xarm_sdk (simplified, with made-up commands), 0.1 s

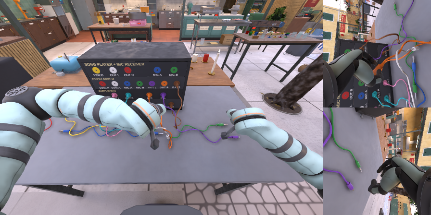R 474 -336 117, 7 -53 -84, 100 4 5, 14, tips 14 21 91, 14 58 92, 5 37 62. L 464 31 178, 41 35 -85, -71 70 -5, 2, tips 15 -28 90, 15 -48 92, 6 -38 53. Base. Head 0 35. Camera 176 -1 521, 70 0 -71, 0 -100 0
right.set_servo_cartesian([474.0, -335.7, 117.2, 176.3, 32.2, 90.1])
right.set_gripper_position(147)
right.move_thumb(14.4, 20.9, 90.5)
right.move_index(14.1, 58.0, 91.6)
right.move_middle(5.0, 36.8, 62.3)
left.set_servo_cartesian([464.2, 31.3, 178.0, -176.3, 32.0, -132.6])
left.set_gripper_position(24)
left.move_thumb(14.7, -28.2, 90.0)
left.move_index(15.4, -48.1, 91.9)
left.move_middle(5.6, -38.0, 53.0)
base.move(0.0, 0.0, 0.0)
head.move(0.0, 34.9)

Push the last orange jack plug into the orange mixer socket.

right.set_servo_cartesian([474.1, -335.7, 117.3, 176.3, 32.3, 90.1])
right.set_gripper_position(145)
right.move_thumb(14.4, 21.0, 90.5)
right.move_index(14.7, 57.9, 91.4)
left.set_servo_cartesian([482.0, 22.6, 193.5, -176.4, 32.0, -141.6])
left.set_gripper_position(0)
left.move_thumb(17.1, -46.1, 78.5)
left.move_index(19.6, -29.5, 78.2)
left.move_middle(5.6, -38.0, 52.9)
head.move(-0.1, 34.9)
